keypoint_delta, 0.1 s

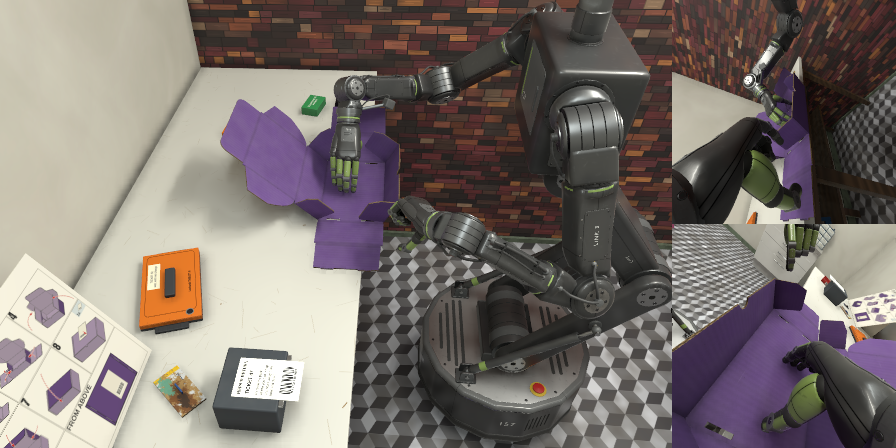R 22 895 1153, -1 100 -1, -8 -1 -100, 88, tips 15 -4 125, 21 97 126, 3 100 124, -12 99 122, -28 99 105. L 119 836 880, -52 82 25, 9 34 -94, 43, tips 15 -7 120, 15 -86 122, 6 -44 74, -10 -40 66, -22 -39 60. Base. Camera 1711, -2 68 73, 100 2 0

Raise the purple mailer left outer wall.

R501512502501500486503501516t500505501i500498500m501498502r500500500l500501500 L516516491477485469475493481t500500500i500500499m500501500r500500499l500500500 B500500500
